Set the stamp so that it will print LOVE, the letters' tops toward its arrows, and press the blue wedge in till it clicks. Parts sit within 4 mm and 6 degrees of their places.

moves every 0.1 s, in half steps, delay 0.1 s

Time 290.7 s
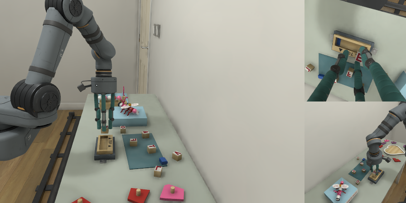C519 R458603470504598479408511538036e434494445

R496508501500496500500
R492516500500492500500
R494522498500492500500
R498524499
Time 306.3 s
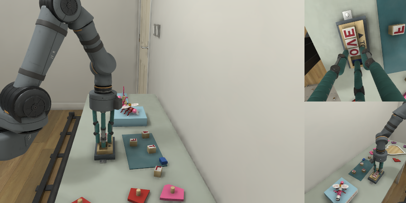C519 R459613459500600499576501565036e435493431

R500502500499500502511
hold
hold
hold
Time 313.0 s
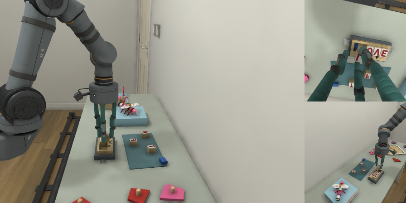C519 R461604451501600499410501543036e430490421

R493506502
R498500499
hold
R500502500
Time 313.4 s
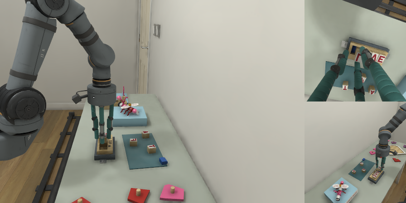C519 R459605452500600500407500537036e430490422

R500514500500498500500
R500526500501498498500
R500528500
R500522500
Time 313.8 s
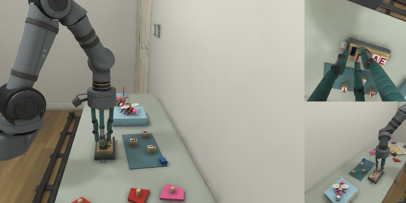C519 R459609452501600500407501536036e432491423

R500518500500500500500
R499518502
hold
hold
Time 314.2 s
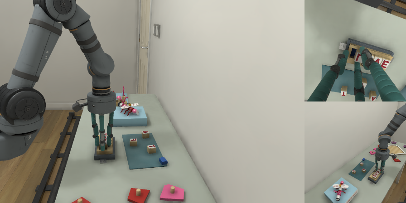C519 R459613452501600500407501536036e434492426

hold
R498500499500500500511
hold
hold
hold
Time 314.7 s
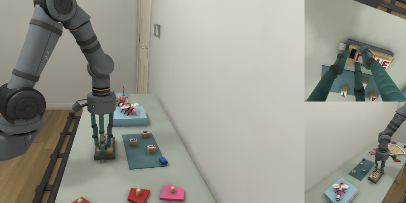C519 R459613452501600499407501536042e434492426

hold
hold
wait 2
R502472501
R506446500500502500500
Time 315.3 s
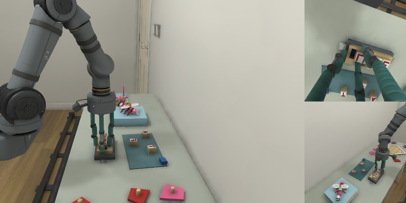C519 R459613452501600499407501536047e434493426

R533448494500516500500
R561468488499534502500
R563488486499552502500
R549498490500564500500
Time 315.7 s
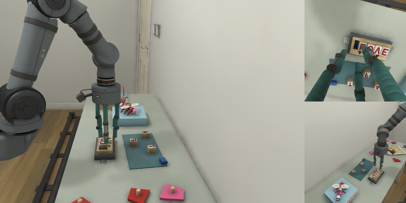C519 R466603451501600500412501547047e433490422

R536500492499570497500e519512500
R533502494499572497503
R532504493501570498500
R533502494501570498500
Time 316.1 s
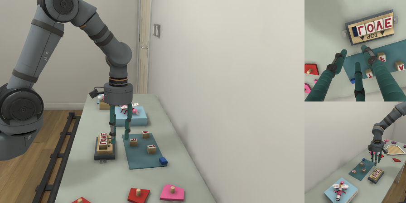C519 R475603449500600499446501584048e438493422

R532502493500570500500
R532502493500570500500
R532502493501570498500
R533502494501570498500
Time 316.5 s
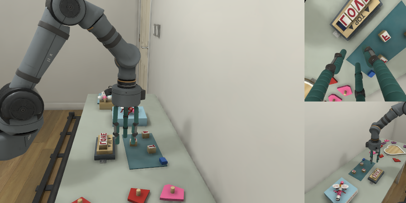C519 R482604448499600500496500600050e443495423

R532502493500570500500
R533502496498572499500
R533502496499570497500
R532504493501570498500
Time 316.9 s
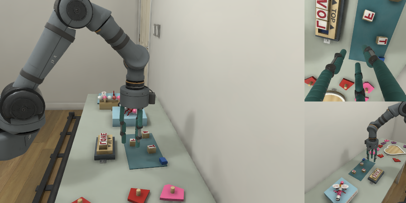C519 R489604446499600500547501588050e447496424

R532502491501570498500
R532502493500570500500
R531502495500572500500
R533502494498572499500
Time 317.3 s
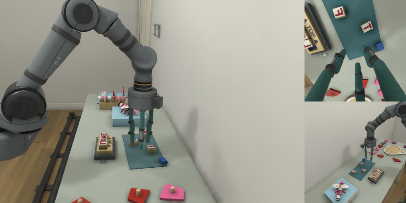C519 R496605445499600500585501552050e452498424

R533502494498570499500
R533504494501568498503e518516495
R532504493501570498500
R532502491500572500500
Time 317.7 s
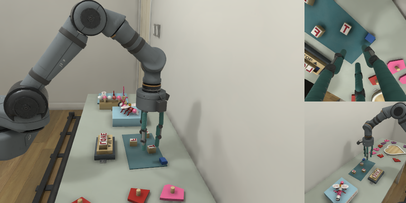C519 R503605444499600500600501502051e457501424

R533504496498570499500
R531508495498568499500
R525524495501556498500
R518538495501542498500
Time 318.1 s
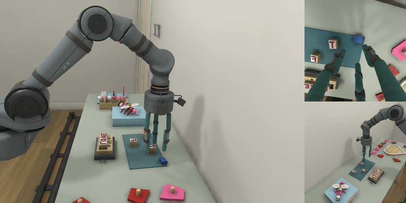C519 R510606443499600500587501451053e462504425

R511528497500524500500
R504510499
hold
hold
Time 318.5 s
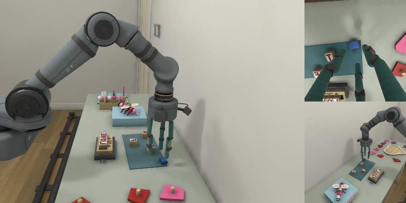C519 R513612442499600501576501434053e465507426

hold
hold
R499514502499500497500
R499528502
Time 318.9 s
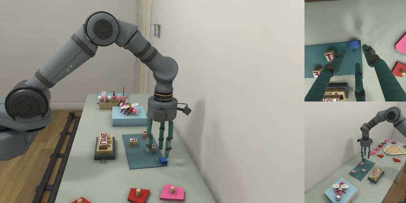C519 R513611442499600501576501435053e465507426

R500530500
R501526498500502500500
R500526500
R499524502
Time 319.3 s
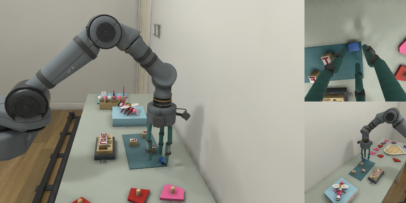C519 R513617442500600500575500434053e467509426

R500514500
hold
hold
R500500500500500500482
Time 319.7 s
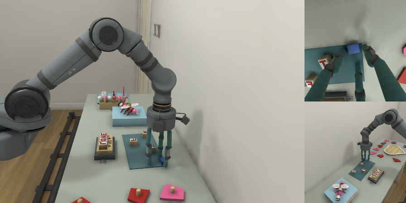C519 R512621442500600500575500434053e468511427

hold
hold
hold
hold
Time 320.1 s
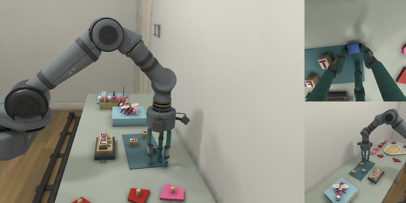C519 R512621442500600500575500434039e468511427

hold
R500500500500500500497
hold
R500500500500500500496
R500500500500500500509
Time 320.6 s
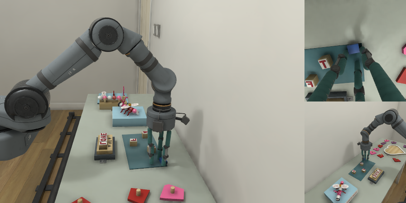C519 R512621442500600500575500434035e468511427

hold
hold
hold
hold
R500470500
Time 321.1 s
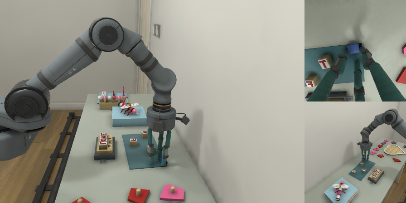C519 R512621442500600500575500434036e468511427

R496440501
R475422500498498499500
R451424503496492501500
R432444502483472501500
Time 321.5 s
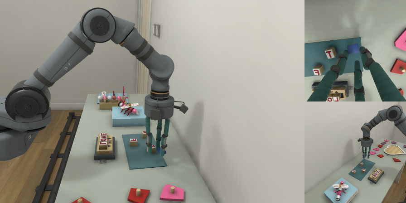C519 R509608442501600499576498435036e463505426

R424470501468450501500
R427488500459440504500
R429496499457438510500
R431500499458438514500
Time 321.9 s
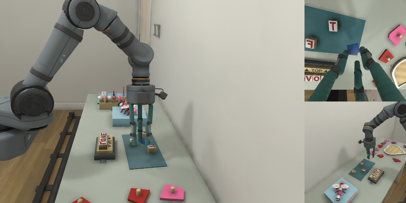C519 R494602442505597478594488467036e450496431

R431500499457438518500
R431498499455440522500
R431498499454444525500
R431500499455446530500
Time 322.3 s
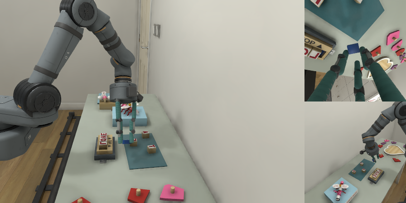C519 R479601441509587451599498514036e445496444

R433502500456450532500e485528581
R435510499456454534500
R442522498460462534500
R464538501476478522500
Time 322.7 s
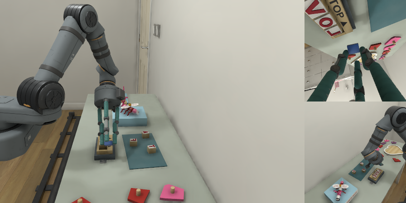C519 R465603441513569429584531544036e441502462

R485546500493492508500
R497532497501500503500
hold
hold
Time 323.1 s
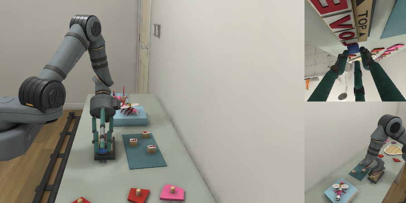C519 R461610441513564425579540547036e442510474

R500500500500500500500
hold
hold
R501504504
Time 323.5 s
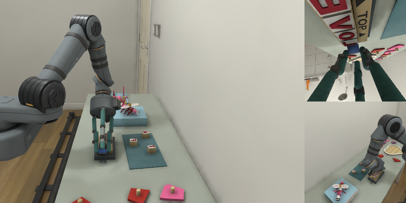C519 R461610441513565425579539547036e442510474

R500508508501502498500
R498508512503502499500
R498502512508502500500
R499500510518502504500
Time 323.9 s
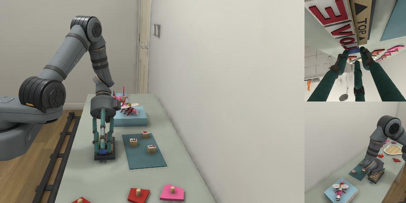C519 R461612443512565425580539547036e442511475

R499500510530500505500
R501500504538500506500
R499500502544500506500
R499502502546500508500
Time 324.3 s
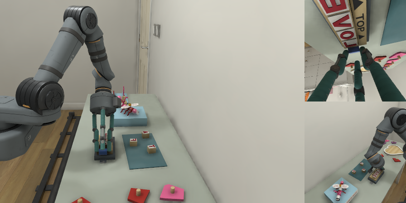C519 R461612443510581442578530554036e441503463

R499502502544502508500
R503500499528502505500
R502494494
R501480496
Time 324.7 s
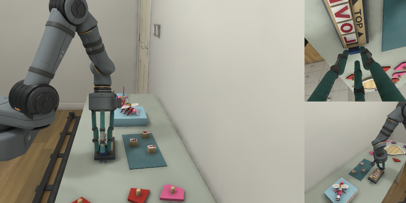C519 R461612443506593464578518560036e438495443

R500470500499500502500
R501478511499500510500
R501492523496500520500
R501502530495500523500
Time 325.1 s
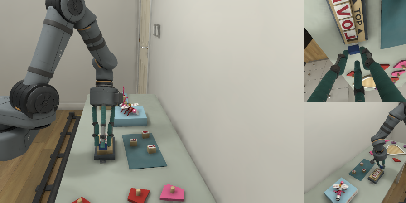C519 R461607444501593463577523560036e437493440

R500504527495500522500
R500500515498500512500
hold
R500500500
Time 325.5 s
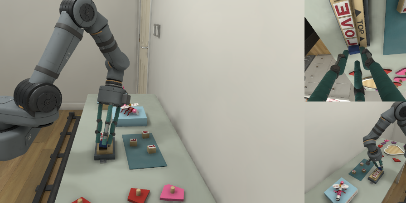C519 R461607449489591461573534559036e443497447

hold
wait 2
R501500498
hold
R501500498
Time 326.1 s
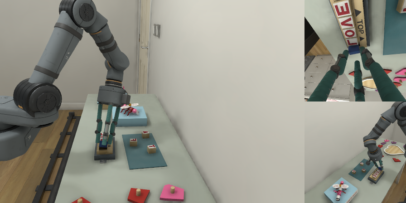C519 R461607448490591461573534559036e443497447

hold
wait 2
R499500504486496498500
R500500508470492495500
R500500515463490492500
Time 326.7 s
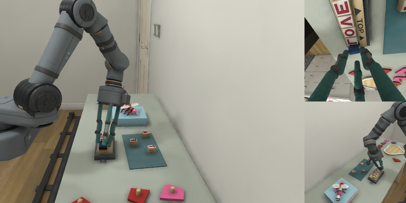C519 R461607448490590458573535559036e444497449

R500500513466490494500
R500504506478494495500
R499508502
R502508501501500498500
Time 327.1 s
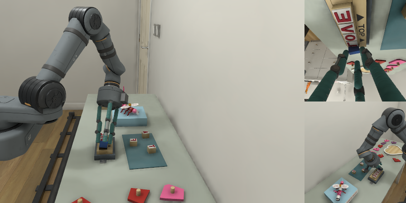C519 R461608451497578437571545554036e445504465

R503504499504500495500
R498504499504500487500
R494508498505500477500
R494510500503500478500
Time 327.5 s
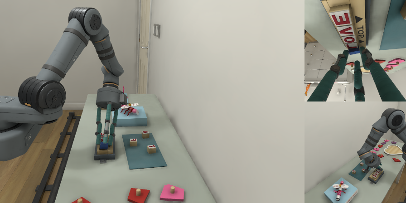C519 R461609451501579439573541554036e443503465

R494510498502500486500
R498508499
hold
hold
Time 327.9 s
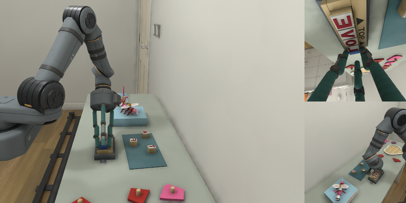C519 R460611450511579440577531555036e439503465

R500500500500500500511
hold
hold
hold
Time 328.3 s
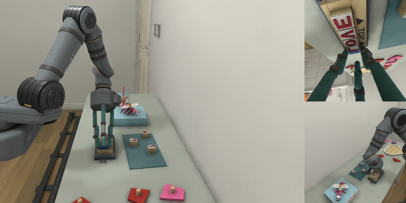C519 R460611450511580440577531555041e439503465

hold
hold
R500486500
R500474500502500501495
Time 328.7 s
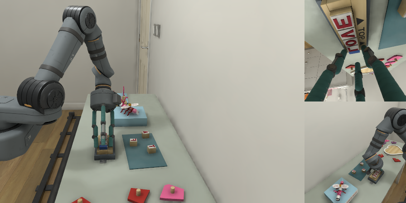C519 R460611450511580440577531555047e439503465

R498480499514500502500
R499496497526502504490
R501504496532502506500
R501504496534500506495
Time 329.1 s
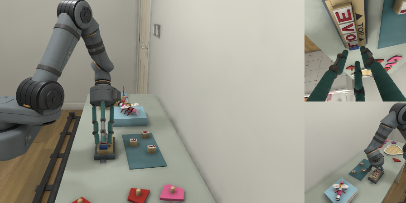C519 R460607450509585449577526558037e437498456

R501504498536500507500
R499504497536502505492
R499504497536502507500
R500502500534502506492
